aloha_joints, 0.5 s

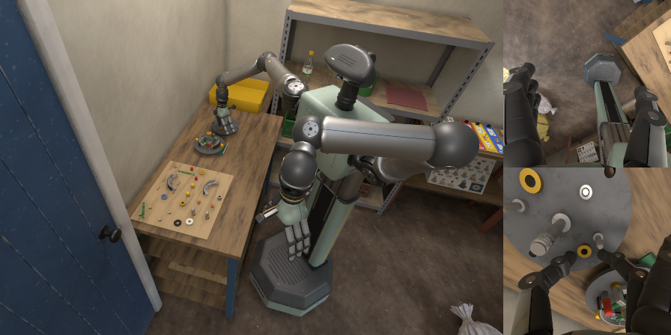R joints 80 108 -116 77 -55 10 -34, 161 -750 65, 0 0 -100, -11 99 0, 27, tips 0 -24 145, 23 99 132, 0 21 147, -23 100 131. L joints 155 32 -138 100 -78 49 -129, 492 265 497, 0 0 -100, 0 -100 0, 126, tips 0 76 145, 23 -74 147, 0 -74 147, -23 -74 147. Torso joints 832. Base. Camera 821 558 1135, -41 -59 -70, -86 51 8
[2.705, 0.553, -2.405, 1.753, -1.364, 0.863, -2.259, 1.00, 0.000, 0.076, 0.145, 0.023, -0.074, 0.147, 0.000, -0.074, 0.147, -0.023, -0.074, 0.147, 1.400, 1.883, -2.029, 1.351, -0.967, 0.176, -0.597, 0.22, 0.000, -0.024, 0.145, 0.023, 0.099, 0.132, 0.000, 0.021, 0.147, -0.023, 0.100, 0.131, 0.832, 0.000, 0.000, 0.000]

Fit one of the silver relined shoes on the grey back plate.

[2.704, 0.554, -2.405, 1.754, -1.363, 0.862, -2.258, 1.00, 0.000, 0.076, 0.145, 0.023, -0.074, 0.147, 0.000, -0.074, 0.147, -0.023, -0.074, 0.147, 1.396, 1.892, -2.003, 1.373, -0.988, 0.163, -0.591, 0.18, 0.000, -0.020, 0.145, 0.023, 0.102, 0.130, 0.000, 0.018, 0.146, -0.023, 0.102, 0.129, 0.832, 0.000, 0.000, 0.000]
